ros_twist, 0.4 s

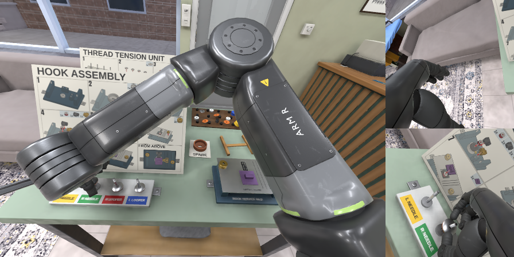R 441 70 40, 0 0 -100, 100 9 0, 12, tips 17 28 106, 17 66 108, 6 44 68, -10 41 60, -22 41 55. L 419 370 312, 0 0 -100, -100 0 0, 96, tips 15 12 123, 21 -106 124, 4 -106 125, -13 -107 122, -28 -104 102. Base. Head -29 32. Camera 153 -41 416, 65 -41 -64, -48 -87 8

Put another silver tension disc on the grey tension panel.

right_twist: {linear: {x: 0.001, y: 0.001, z: -0.049}, angular: {x: 0.00, y: 0.00, z: 0.00}}
right_gripper: {position: 0.009}
right_thumb: {thumb_x: 0.000, thumb_y: 0.000, thumb_z: 0.000}
right_index: {index_x: 0.000, index_y: 0.000, index_z: 0.000}
right_middle: {middle_x: 0.000, middle_y: 0.000, middle_z: 0.000}
right_ring: {ring_x: 0.000, ring_y: 0.000, ring_z: 0.000}
right_little: {little_x: 0.000, little_y: 0.000, little_z: 0.000}
left_twist: {linear: {x: 0.000, y: 0.000, z: 0.000}, angular: {x: 0.00, y: 0.00, z: 0.00}}
left_gripper: {position: 0.096}
left_thumb: {thumb_x: 0.000, thumb_y: 0.000, thumb_z: 0.000}
left_index: {index_x: 0.000, index_y: 0.000, index_z: 0.000}
left_middle: {middle_x: 0.000, middle_y: 0.000, middle_z: 0.000}
left_ring: {ring_x: 0.000, ring_y: 0.000, ring_z: 0.000}
left_little: {little_x: 0.000, little_y: 0.000, little_z: 0.000}
cmd_vel: {linear: {x: 0.000, y: 0.000}, angular: {z: 0.000}}
head: {pan: 0.00, tilt: 0.00}
